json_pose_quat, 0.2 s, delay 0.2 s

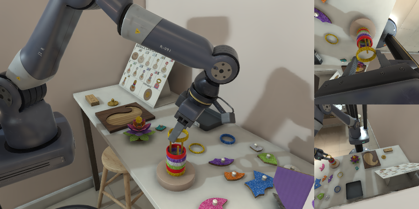R 422 -299 967, -21 36 -91, -87 -50 0, 58. Base. Camera 127 -690 1286, 45 78 -44, 86 -50 0
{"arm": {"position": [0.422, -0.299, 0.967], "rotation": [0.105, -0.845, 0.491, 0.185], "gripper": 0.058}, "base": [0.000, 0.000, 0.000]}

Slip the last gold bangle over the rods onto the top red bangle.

{"arm": {"position": [0.422, -0.299, 0.963], "rotation": [0.104, -0.845, 0.491, 0.184], "gripper": 0.052}}
